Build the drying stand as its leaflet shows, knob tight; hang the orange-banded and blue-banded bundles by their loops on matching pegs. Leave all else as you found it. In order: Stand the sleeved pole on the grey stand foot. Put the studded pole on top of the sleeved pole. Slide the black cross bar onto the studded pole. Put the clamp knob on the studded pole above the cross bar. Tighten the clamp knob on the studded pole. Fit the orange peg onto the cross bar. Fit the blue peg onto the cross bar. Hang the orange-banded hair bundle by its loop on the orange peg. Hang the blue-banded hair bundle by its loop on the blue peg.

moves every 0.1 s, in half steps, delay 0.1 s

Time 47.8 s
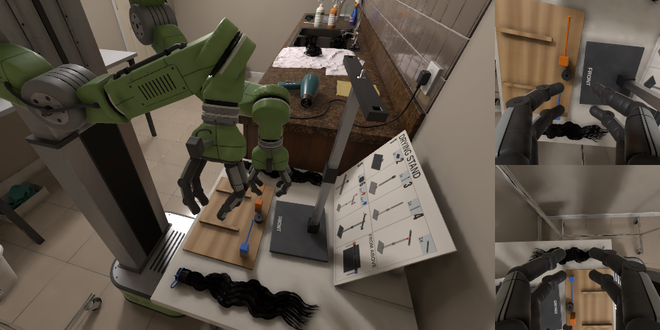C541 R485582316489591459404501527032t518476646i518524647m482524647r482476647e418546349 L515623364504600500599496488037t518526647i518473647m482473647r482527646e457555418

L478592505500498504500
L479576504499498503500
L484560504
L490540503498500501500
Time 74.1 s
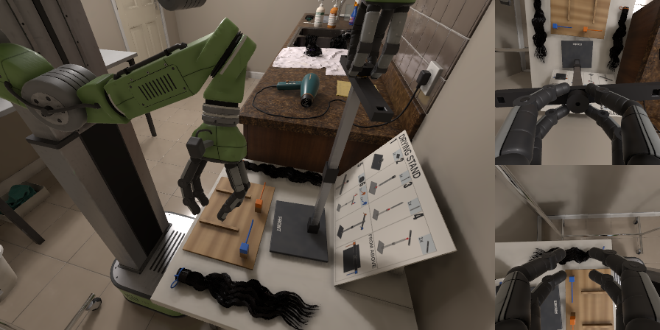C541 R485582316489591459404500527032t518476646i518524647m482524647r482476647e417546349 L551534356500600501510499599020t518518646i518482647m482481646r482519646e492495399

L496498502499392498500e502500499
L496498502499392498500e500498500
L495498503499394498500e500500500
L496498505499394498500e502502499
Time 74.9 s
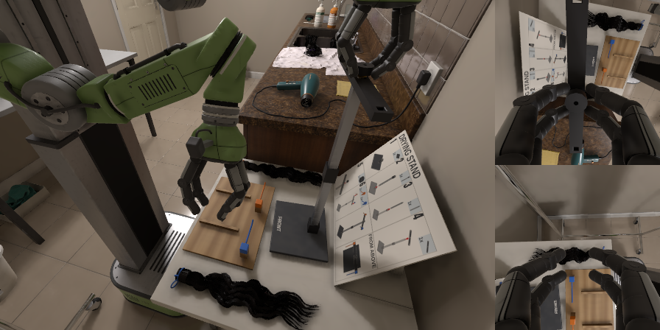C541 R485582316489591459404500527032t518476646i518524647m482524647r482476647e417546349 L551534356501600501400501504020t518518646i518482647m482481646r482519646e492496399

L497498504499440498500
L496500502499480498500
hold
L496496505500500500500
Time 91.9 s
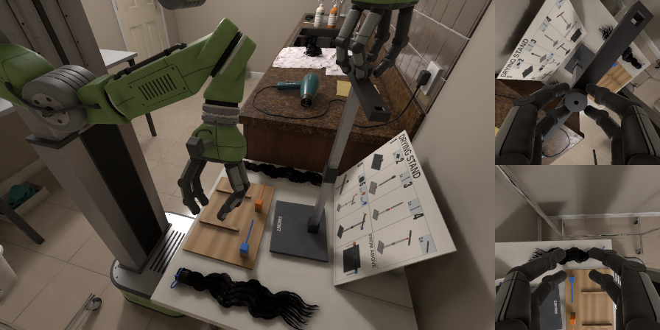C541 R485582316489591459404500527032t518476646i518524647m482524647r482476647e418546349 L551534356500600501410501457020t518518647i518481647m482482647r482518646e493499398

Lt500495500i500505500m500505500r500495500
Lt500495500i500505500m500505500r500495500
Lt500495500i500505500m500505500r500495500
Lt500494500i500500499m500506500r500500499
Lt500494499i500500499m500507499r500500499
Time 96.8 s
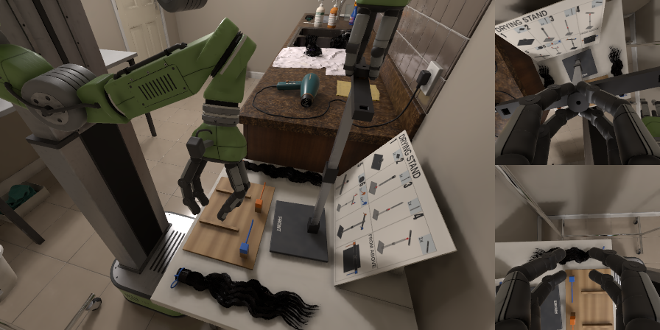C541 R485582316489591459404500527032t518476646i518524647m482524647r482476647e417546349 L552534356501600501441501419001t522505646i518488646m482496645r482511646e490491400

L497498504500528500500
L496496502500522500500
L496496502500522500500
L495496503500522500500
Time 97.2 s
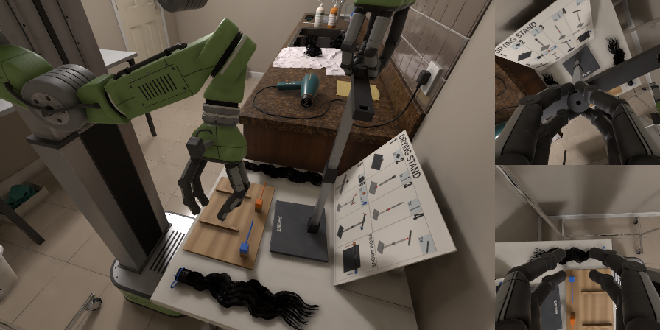C541 R485582316489591459404500527032t518476646i518524647m482524647r482476647e417546349 L552535356500600501425501434000t522503645i518488646m482498644r482511646e490491400

L495496503500518500500
L496496502500512500500
hold
hold
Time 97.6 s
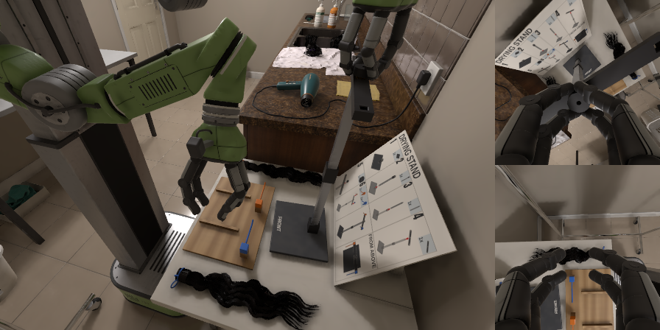C541 R485582316489591459404500527032t518476646i518524647m482524647r482476647e417546349 L552535356500600501419501442000t522502644i518488646m482499644r482511647e490490400

L496496505
hold
L495496503500482500500
L496496502500448500500
L496496502499426498500
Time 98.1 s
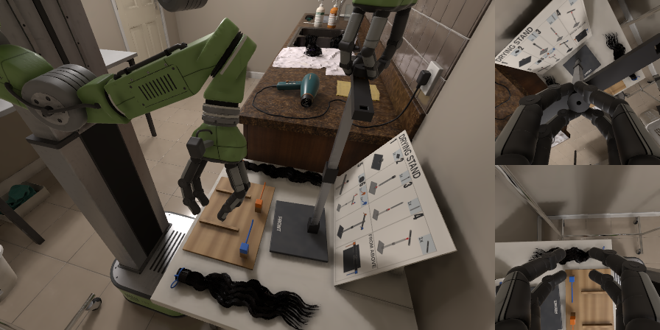C541 R485582316489591459404500527032t518476646i518524647m482524647r482476647e417546349 L552535356500600501422501437000t522502644i518488646m482499644r482511647e490490400

L497498504501420497500
L496498505500436500500
L496498505500470500500
hold
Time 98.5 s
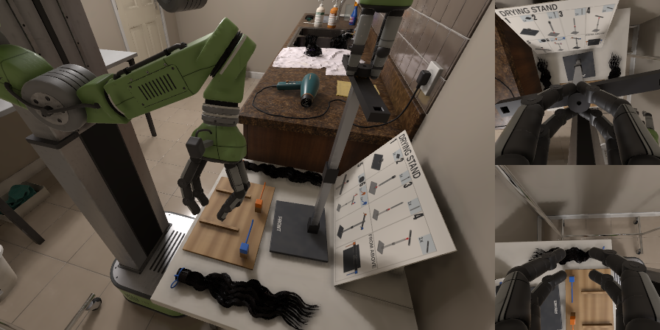C541 R485582316489591459404500527032t518476646i518524647m482524647r482476647e417546349 L552534356500600501465501406000t521506646i518491646m482495645r482509646e491493399

L496498502
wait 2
Lt499497499i500503499m500504499r500496498
Lt499499500i500501500m500501500r500499500
Lt500501500i500499500m500499500r500501500
Lt499502500i500498500m500498500r500502500
Lt499503500i500497500m500497500r500503500
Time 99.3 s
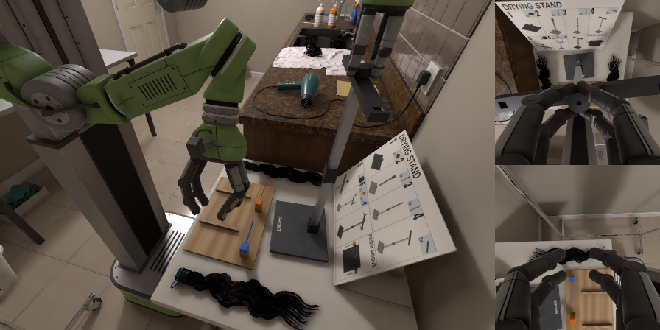C541 R485582316489591459404500527032t518476646i518524647m482524647r482476647e417546349 L552534356500600501468501405000t522506646i518491646m482494645r482509646e491493399

Lt499503500i500496500m500496500r500503500
Lt498509500i500492500m500491500r500508500
Lt497517500i500484500m500483501r500516500
Lt496523500i500481501m500481502r500523500
Lt496521499i500487501m500486501r500522499
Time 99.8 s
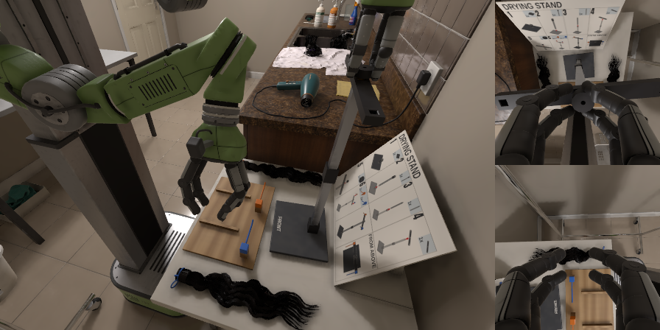C541 R485582316489591459404500527032t518476646i518524647m482524647r482476647e417546349 L552535356500600501468501405016t522516646i518484646m482486645r482516646e491493399

Lt496516499i500495501m500491501r500517499
Lt497507500m500494501r500509500
Lt500495501m500498500r500495501
Lt501491501r500491501
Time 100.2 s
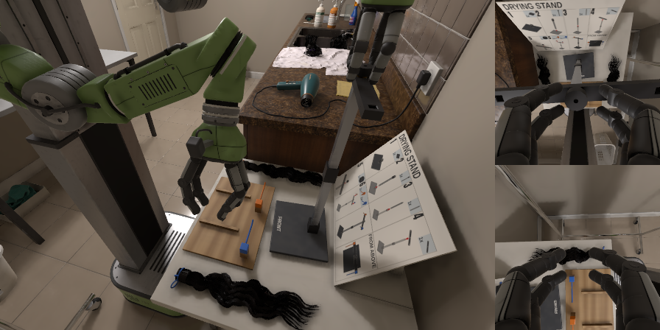C541 R485582316489591459404500527032t518476646i518524647m482524647r482476647e417546349 L551534356501600501468501405049t517537645i518472647m482472646r482538645e491493399

Lr500491501
hold
hold
hold
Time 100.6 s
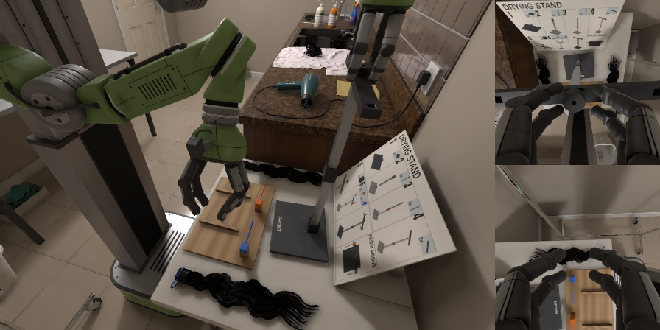C541 R485582316489591459404500527032t518476646i518524647m482524647r482476647e417546349 L552534356501600501468501405040t518528646i518472647m482472646r482529647e491493399

hold
hold
hold
hold
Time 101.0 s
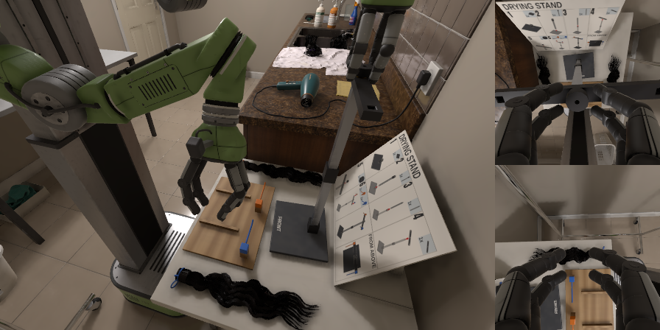C541 R485582316489591459404500527032t518476646i518524647m482524647r482476647e417546349 L551534356501600501468501405040t518528646i518472647m482472646r482528647e491493399

hold
hold
hold
hold
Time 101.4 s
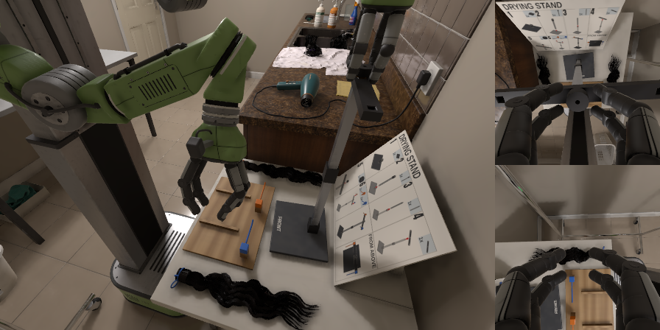C541 R485582316489591459404500527032t518476646i518524647m482524647r482476647e417546349 L552534356501600501468501405040t518528646i518472647m482472646r482528647e491493399

hold
hold
hold
L497498504500464500500i500502500r500498500
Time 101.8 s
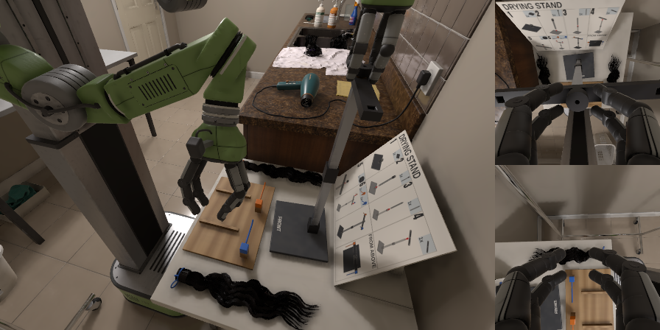C541 R485582316489591459404500527032t518476646i518524647m482524647r482476647e417546349 L552534356501600501468501405040t518528646i518472647m482472646r482528647e491493399

L497498504499430498500t500494501i500506500m500506501r500494500
L497500504499420498500t500490501m500510501e504508498
L496500502500420500500t500495500i500506500m500505500r500495500
L497498504499420498500t500495500i500505500m500506500r500495500e502502499
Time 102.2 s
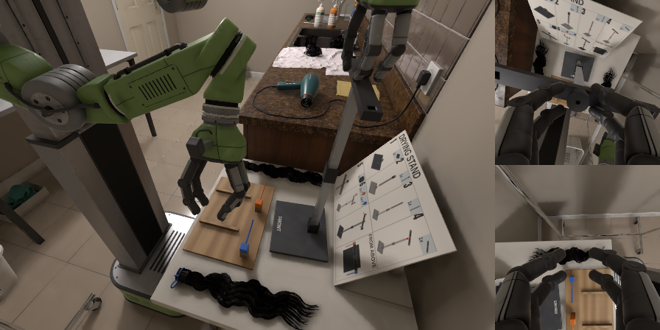C541 R485582316489591459404500527032t518476646i518524647m482524647r482476647e417546349 L552534356501600501509501400031t518523647i518476647m482476647r482524647e491495399

L497498504499424498500t500495498i500506498m500506498r500494498
L496500505500454500500t500488496i500515495m500516495r500485495
L496498502500484500500t500482493i500524490m500525489r500476490e504496498
L496498502t500503501i500498501m500497501r500502501
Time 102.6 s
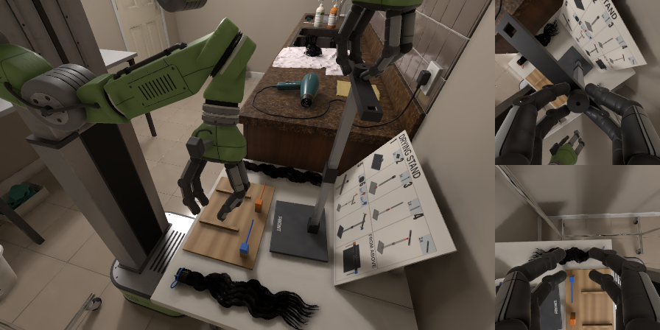C541 R485582316489591459404500527032t518476646i518524647m482524647r482476647e417546349 L552534356500600501556501417015t518516645i518484645m482485645r482517645e492496399

Lt500508503i500491504m500491504r500508504
Lt500509503i500489504m500488504r500510504
Lt500503501i500495502m500495502r500505502
Lt500495500i500505500m500505500r500496500
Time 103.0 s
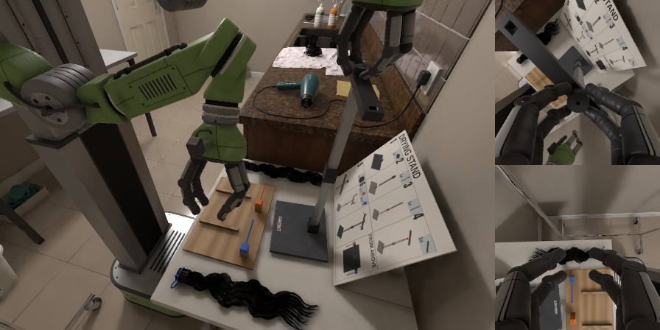C541 R485582316489591459404500527032t518476646i518524647m482524647r482476647e417545349 L552534356500600501557501418020t519519647i518482647m482482647r482518647e492495399

hold
Lt500495500m500507500r500494500
Lt500495500i500506500m500506500r500494500
Lt500495500i500506500m500506500r500495500
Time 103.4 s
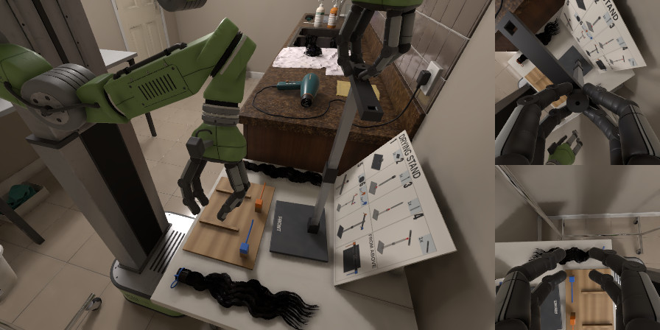C541 R485582316489591459404500527032t518476646i518524647m482524647r482476647e417545349 L552534356500600501557501418012t519514647i518486647m482486647r482515647e492495399

Lt500494500i500501500m500507499r500494500
Lt500494499m500508499r500499499
L497500504t500493499i500500499
Lt500496498i500507498m500507497r500494498
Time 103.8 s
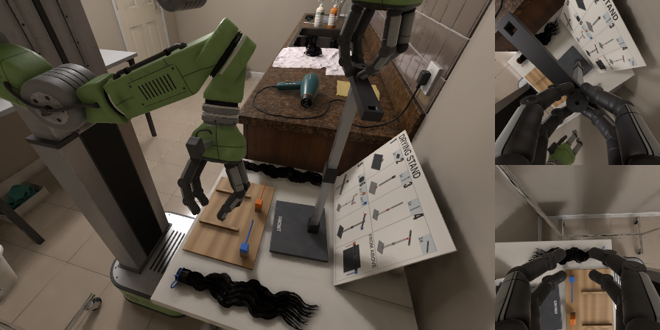C541 R485582316489591459404500527032t518476646i518524647m482524647r482476647e417545349 L551534356500600501557501418008t519511648i518487648m482488648r482512648e492495399

Lt499493496i500512495m500512494r500489496
L497500504500516500500i500512496
L497498504500540500500t499493497m500511495
L497498504500554500500
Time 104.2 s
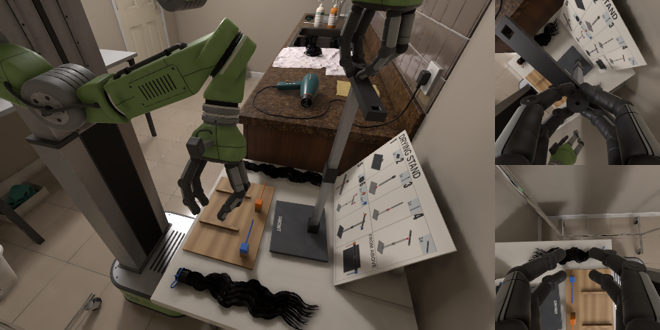C541 R485582316489591459404500527032t518476646i518524647m482524647r482476647e417545349 L552534356500600501553501415005t519510647i518489647m482490647r482511647e492495399

L495498503500556500500
L495498503500556500500
L497498504500556500500
L497498504500546500500e504498500
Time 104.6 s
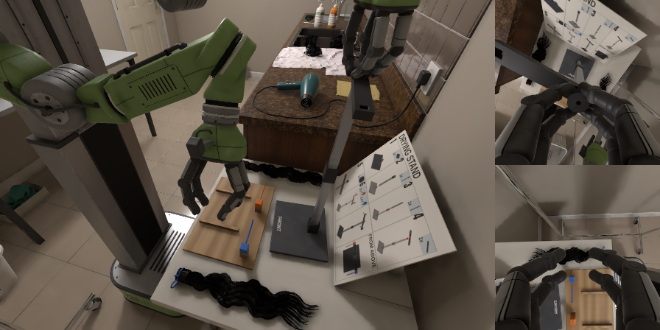C541 R485582316489591459404500527032t518476646i518524647m482524647r482476647e417545349 L551534356501600501514501401003t520508646i518489647m482494646r482511647e491493400

L496498502500492500500e504500498
L496498502
hold
hold
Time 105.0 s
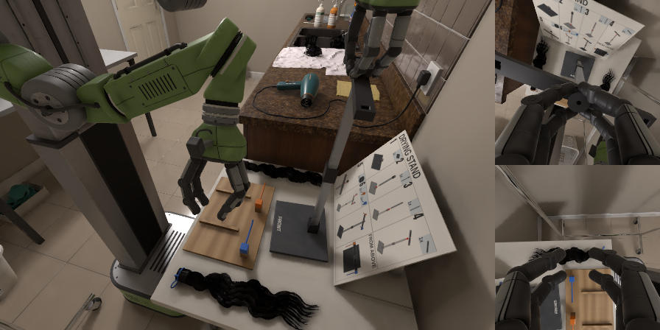C541 R485582316489591459404500527032t518476646i518524647m482524647r482476647e417545349 L552535356501600502508502400003t521508646i518489647m482495646r482509646e491492400

hold
L496498505500466500500
L497498504499438498500
L497498504499454498500
hold
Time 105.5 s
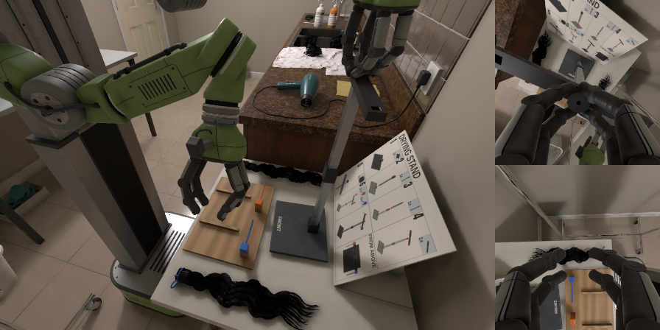C541 R485582316489591459404500527032t518476646i518524647m482524647r482476647e417545349 L552535356501600502531501405003t520509647i518490647m482494646r482508646e491494399

hold
Lt499494498i500508497m500507497
Lt499500499i500502498m500500499r500501499
Lt499510499i500490499m500488500r500512500
Lt499517500i500483500m500480501r500519501
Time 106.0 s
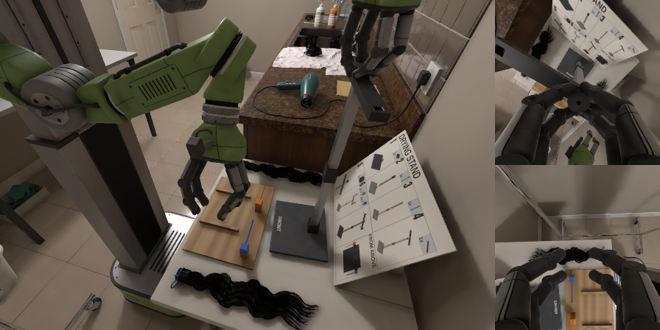C541 R485582316489591459404500527032t518476646i518524647m482524647r482476647e417545349 L552535356501600502537501407004t520510647i518490647m482493646r482508646e491494399

Lt498517500i500482500m500479500r500520501
Lt498513500m500487501r500518501
Lt498507499m500494500r500513500
Lt498503499r500511500
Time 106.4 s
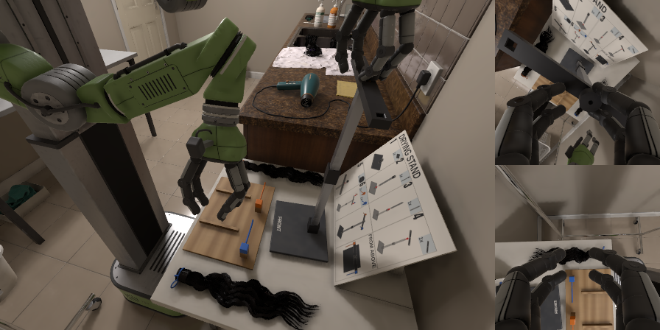C541 R485582316489591459404500527032t518476646i518524647m482524647r482476647e417545349 L552534356501600502537501407040t520530647i518474646m482474647r482525646e491494399

Li500501500m500502499r500503500
Lt499490498i500511497m500513496r500488497
Lt499478495i500526492m500528490r500472491
Lt499468488i500539481m500539480r500459480
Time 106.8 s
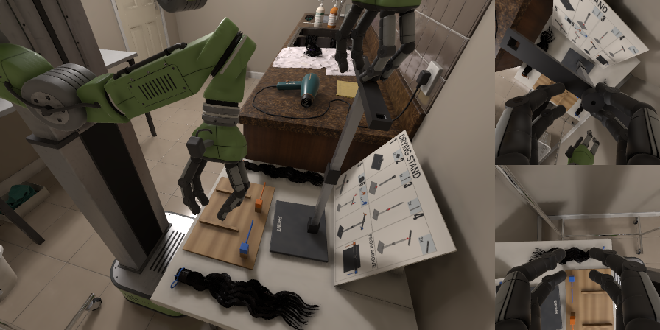C541 R485582316489591459404500527032t518476646i518524647m482524647r482476647e417546349 L552535357501600502537501407035t520529646i518478644m482478645r482523645e491494399

Lt499475490i500528486m500527486r500471486
Lt499487496i500515494m500512496r500484494
Lt499495500i500506500m500502502r500495500
L496494505t499499501i500502502m500497504r500499502
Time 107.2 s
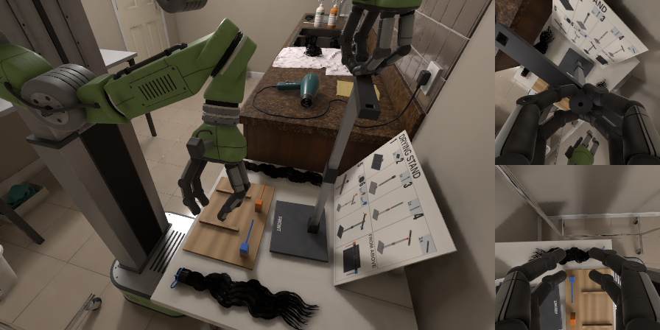C541 R485582316489591459404500527032t518476646i518524647m482524647r482476647e417545349 L552535356501600502537501407006t520514642i518491641m482497639r482506641e491494399

Lt498501501i500500502m500494504r500503502
Lt498502501i500498502m500493504r500504502
Lt499503501i500496501m500492503r500505501
Lt499500501i500498502m500496503r500502502
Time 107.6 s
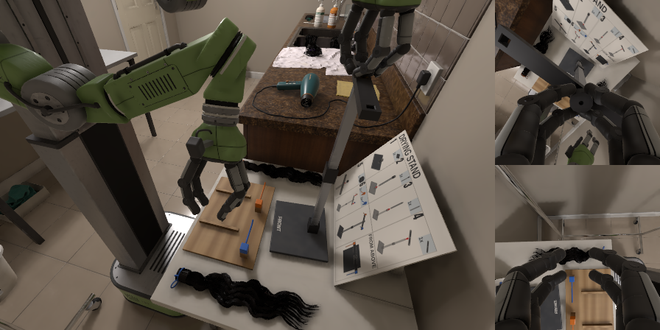C541 R485582316489591459404500527032t518476646i518524647m482524647r482476647e417545349 L551534356501600502537501407011t519517645i518490644m482492643r482510644e491494399

Lt499502501i500494502m500494502r500506502
L496496502500494500500t499507501i500488502m500487502r500514502
L497496504500478500500t499507500i500488501m500487501
L497498504499466498500t499505500
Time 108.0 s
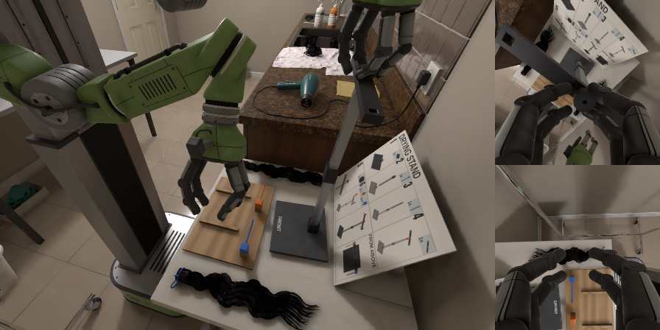C541 R485582316489591459404500527032t518476646i518524647m482524647r482476647e417545349 L552534356501600502541501409026t520524647i518481646m482482646r482517646e491494399

L497498504499476498500i500495500m500494500r500507500
Lt499490500i500509500m500510500r500494501
Lt499489499r500494501
Li500509500
